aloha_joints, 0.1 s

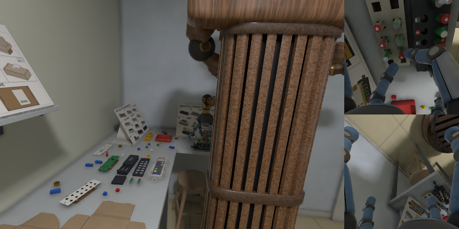R joints 82 88 -106 140 76 -81 -30, 428 -350 287, 0 0 -100, 0 100 0, 195, tips 0 -110 179, 109 0 179, 0 109 179, -109 0 179. L joints -78 50 105 110 -47 -92 -2, 541 140 77, 0 0 -100, -82 -58 0, 26, tips 0 22 178, 143 0 160, 0 -23 179, -144 0 160. Torso joints 492. Base. Camera -856 294 553, 97 7 -23, 9 -100 4
[-1.363, 0.871, 1.832, 1.924, -0.826, -1.612, -0.028, 0.13, 0.000, 0.022, 0.178, 0.143, 0.000, 0.160, 0.000, -0.023, 0.179, -0.144, 0.000, 0.160, 1.423, 1.542, -1.851, 2.443, 1.332, -1.416, -0.526, 1.00, 0.000, -0.110, 0.179, 0.109, 0.000, 0.179, 0.000, 0.109, 0.179, -0.109, 0.000, 0.179, 0.492, 0.000, 0.000, 0.000]

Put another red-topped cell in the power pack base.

[-1.372, 0.857, 1.851, 1.901, -0.811, -1.581, -0.015, 0.13, 0.000, 0.022, 0.178, 0.147, 0.000, 0.156, 0.000, -0.023, 0.179, -0.146, 0.000, 0.157, 1.423, 1.542, -1.851, 2.443, 1.332, -1.416, -0.526, 1.00, 0.000, -0.110, 0.179, 0.109, 0.000, 0.179, 0.000, 0.109, 0.179, -0.109, 0.000, 0.179, 0.492, 0.000, 0.000, 0.000]
